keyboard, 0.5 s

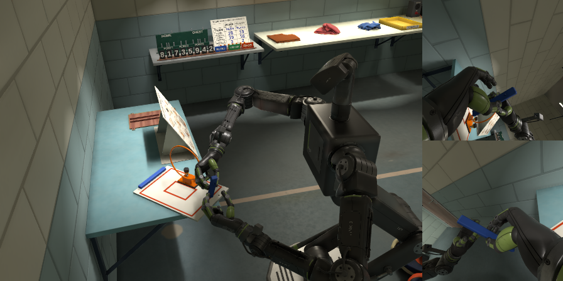R -48 805 1046, 25 47 -85, -96 3 -27, 15, tips 14 30 124, 23 60 126, 6 60 125, -10 42 56, -22 42 51. L -29 798 973, -21 -48 85, 97 -1 23, 39, tips 15 -20 124, 24 -74 125, 7 -74 125, -10 -41 65, -21 -39 59. Base. Camera 1724, -3 51 86, 100 6 0

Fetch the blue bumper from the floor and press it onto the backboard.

R> a2 f27 w31 i14 e9 l2 x15 ring -1 1 0 L> d9 f67 s5 k15 q3 j11 x1
